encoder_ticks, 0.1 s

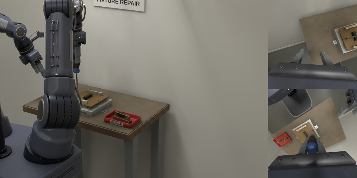R joints -53 45 -27 68 2 81 55, 472 56 208, 0 0 -100, 42 91 0, 29. L joints 40 13 39 116 -30 34 -7, 461 245 119, 39 -16 -91, -37 -93 0, 58. Torso joints 490. Base. Camera -914 -1062 769, 80 48 -37, 52 -86 0
1448,2565,1739,2818,2071,2971,2677,29,2501,2195,2494,3362,1704,2431,1973,58,490,0,0,2048

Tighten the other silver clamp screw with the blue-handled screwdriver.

1407,2588,1653,2819,2134,2969,2961,0,2502,2194,2495,3361,1706,2434,1971,58,489,0,0,2048
